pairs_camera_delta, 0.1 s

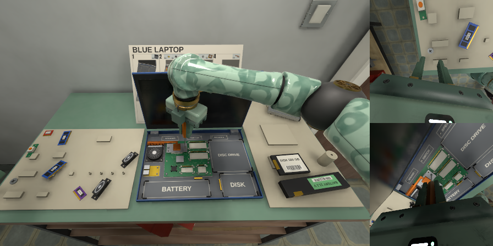R 2 29 522, -1 68 73, 80 44 -41, 16. L -535 138 451, 0 68 74, 96 21 -19, 32. Base. Head -1 47. Camera 507, 0 -68 -73

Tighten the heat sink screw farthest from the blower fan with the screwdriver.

R: position x=+1 y=+1 z=+1 rotation rx=+0.0 ry=+16.3 rz=+17.6 grip=-6 | L: position x=+0 y=+0 z=+0 | base forward=+0 left=+0 turn_left=+0.0 | head pan=-0.1 tilt=+0.1
